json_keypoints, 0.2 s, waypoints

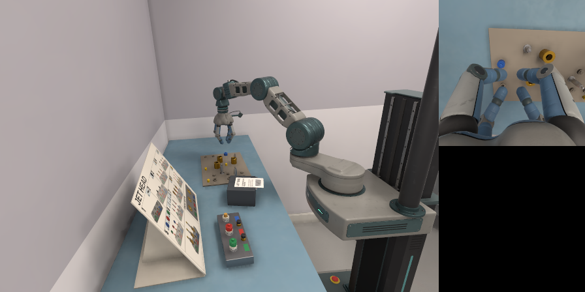R 454 -524 116, -1 1 -100, 64 77 0, 32, tips 0 -25 157, 26 0 158, 0 26 158, -25 0 157. Base. Camera 521 764 568, -2 -94 -35, -100 5 -6
{"arm": {"points": [455.0, -525.8, 236.1, 437.6, -544.5, 116.0, 471.1, -504.4, 116.2], "thumb": [0.0, -25.2, 157.5], "index": [25.7, 0.0, 157.9], "middle": [0.0, 26.0, 157.8], "ring": [-25.3, 0.0, 157.4]}, "base": [0.0, 0.0, 0.000]}

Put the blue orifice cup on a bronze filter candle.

{"arm": {"points": [453.8, -549.0, 229.9, 437.0, -568.7, 109.9, 470.3, -528.9, 110.0], "thumb": [0.0, -25.8, 157.1], "index": [25.6, 0.0, 157.9], "middle": [0.0, 26.0, 158.1], "ring": [-25.2, 0.0, 157.4]}}
